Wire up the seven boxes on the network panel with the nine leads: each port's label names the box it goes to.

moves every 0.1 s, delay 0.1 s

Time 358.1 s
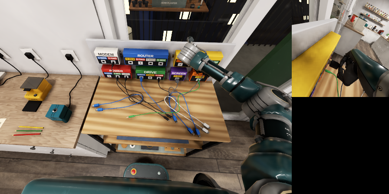C557 R582623370520594527598482490000t516538607i519552609m507546562r490543555l478542551e593582291 E503557

R498496502508499500500
R498496502506499500500
hold
R498498501502500500500
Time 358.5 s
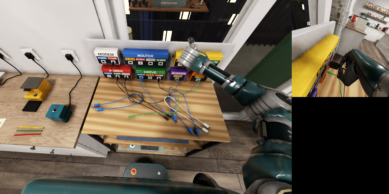C557 R581623371520591535598482490000t515538607i519552609m507546562r490543555l478542551e595583290 E503557

hold
hold
hold
hold
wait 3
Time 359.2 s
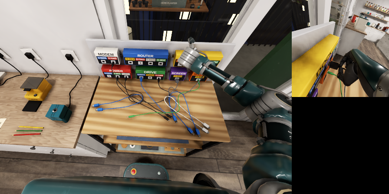C557 R581623371520591536598482489000t515538607i519552609m507546562r490543555l478542551e595583290 E503557

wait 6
R497497503501505500500
R495496504502510500500
R495496505502507500500
R497497507
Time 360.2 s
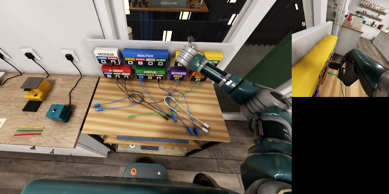C557 R581622371523591535596483480000t514538607i519553609m507546562r490543555l478542551e592584292 E503557

R499498509501500500500
R498498510
R497498510501500500500
R498498512
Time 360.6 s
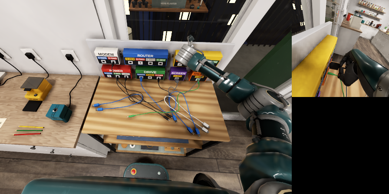C557 R581622373524591534596482479000t513539607i519553609m507546562r490543555l478542551e590584295 E503557

R498498513
R497498514
R498497512
R499497512
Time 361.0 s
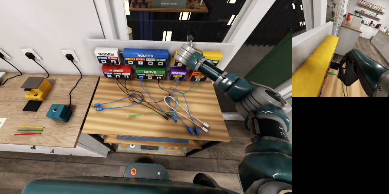C556 R581622374524591534596482479000t514538607i519553609m507546562r490543555l478542551e590584296 E503557

hold
hold
R499497509t506515491i504484489
R498497507t506514491i504485490
R498497504t505514492i503486490
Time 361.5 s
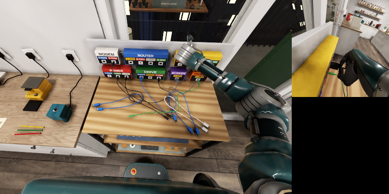C556 R581622374524591534596482479000t514538607i519553609m507546562r490543555l478542551e590584295 E503557

R498497501t505513492i503486491
R497497499
R497497497i503487491
R497497496t505513493e504496499
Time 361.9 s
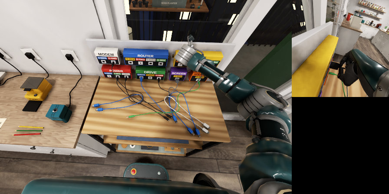C557 R581622372524591535596483479000t514538607i519553609m507546562r490543555l478542551e591584293 E503557

hold
hold
hold
R499498498 B500500500
hold
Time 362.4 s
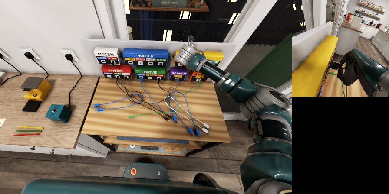C557 R581622371524591535596483479000t515538607i519552609m507546562r490543555l478542551e591583292 E503557

hold
hold
R499499499
hold
hold
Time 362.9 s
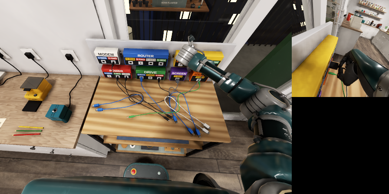C557 R581622371524591535596483479000t515538607i519552609m507546562r490543555l478542551e592583292 E503557

hold
Rt504512492m500499501
R498498497t503507495i501494494m500498503r500499502l501499502
R498497496t503498498i500505498m499498508r500499504l501499503
Rt502492500i499511499m499499509r500498509l501498507
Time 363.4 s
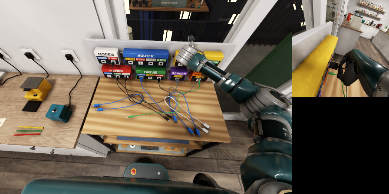C557 R581622371524591535596483479000t516537607i519554608m507543566r490542558l479541553e592583292 E503557

Rt501491500i498512500m500500507r500499505l501498506
R499499499m500500505
Rt500498499i500502500m500500502r500500502l500500502
Rm500500501l500500501
